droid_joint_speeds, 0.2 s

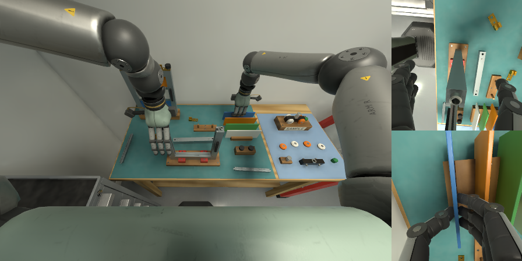R joints 99 23 -124 64 -65 21 -47, 656 -242 74, 0 1 -100, -100 0 0, 0, tips 0 -10 144, 23 8 146, 0 8 146, -23 8 146. L joints 131 29 -116 129 -64 26 7, 397 114 241, -3 0 -100, 100 0 -3, 126, tips 0 75 145, 23 -74 146, 0 -74 147, -23 -74 146. Torso joints 714. Base. Head 0 55. Camera 128 0 647, 57 0 -82, 0 -100 0

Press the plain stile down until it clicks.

[0.00, 0.00, 0.00, -0.01, 0.00, 0.00, 0.00, 1.00, 0.000, 0.000, 0.000, 0.000, 0.000, 0.000, 0.000, 0.000, 0.000, 0.000, 0.000, 0.000, -0.23, -0.03, -0.10, 0.02, 0.06, -0.30, 0.01, 0.00, 0.000, 0.000, 0.000, 0.000, 0.000, 0.000, 0.000, 0.000, 0.000, 0.000, 0.000, 0.000, 0.000, 0.000, 0.000, 0.00, 0.00, 0.00]
